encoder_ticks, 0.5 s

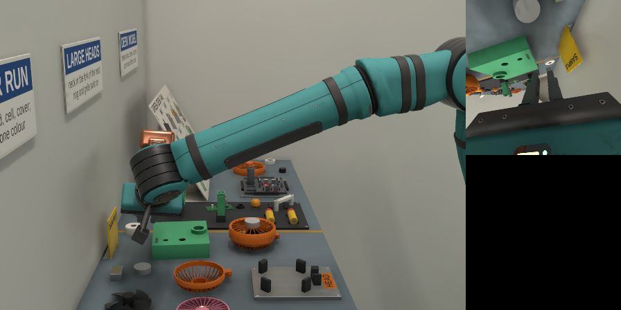R joints -35 14 99 -55 66 110, 773 290 97, 57 -52 -63, 74 66 13, 16. Base. Camera 77 1109 509, 50 -83 -26, -86 -52 1
1652,2202,3171,1418,2801,3302,16,0,0,2048

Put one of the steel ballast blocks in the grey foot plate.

1609,2231,3127,1507,2837,3221,36,0,0,2048
